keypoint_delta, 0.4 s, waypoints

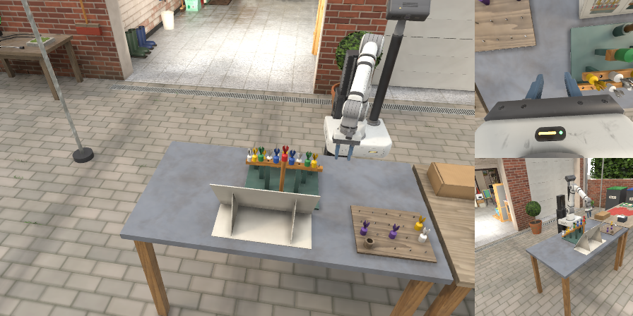R 457 900 1137, -3 99 -15, -98 0 17, 42. Base. Camera 1126, -1 62 78, 100 1 0

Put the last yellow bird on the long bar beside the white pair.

R623512399503502514503502514 B500500500
